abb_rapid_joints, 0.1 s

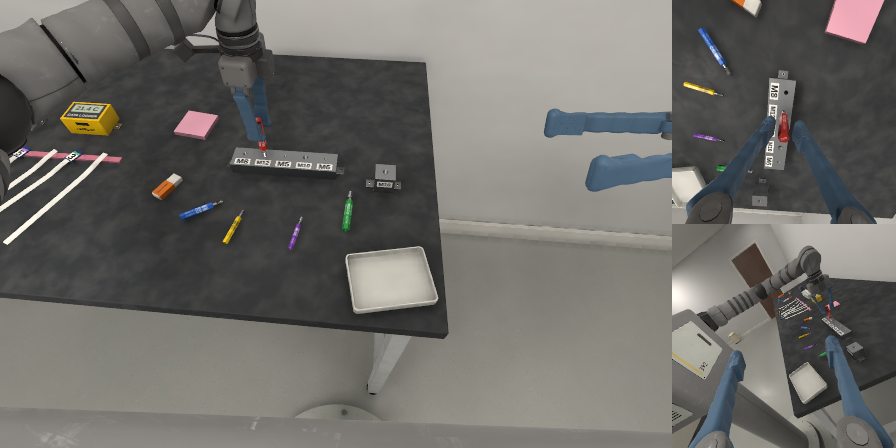R joints 14 38 24 119 -96 116 -57, 387 -248 295, 9 98 -19, 92 -15 -35, 124. L joints 83 28 -82 74 -135 115 91, 631 170 100, 0 0 -100, 99 -12 0, 27. Camera 91 2 565, 56 2 -83, 3 -100 0
T_ROB_R: MoveAbsJ [14.2,37.9,23.5,118.8,-96.0,115.6,-56.7], vmax, fine, tool0;
T_ROB_R: g_MoveTo 124.0;
T_ROB_L: MoveAbsJ [83.5,27.8,-81.5,74.1,-135.2,114.9,90.6], vmax, fine, tool0;
T_ROB_L: g_MoveTo 27.4;

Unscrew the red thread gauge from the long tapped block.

T_ROB_L: MoveAbsJ [86.9,28.2,-87.5,74.3,-128.6,110.1,53.0], vmax, fine, tool0;
